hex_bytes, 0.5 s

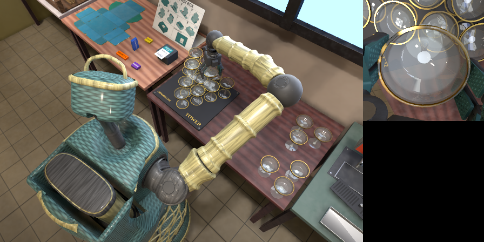R 133 1008 945, -1 100 -1, 97 1 22, 91. Base. Camera 1279, -3 85 53, 100 3 0

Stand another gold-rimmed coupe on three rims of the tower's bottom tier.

9FD6E28DF7EF80C78646F800800800
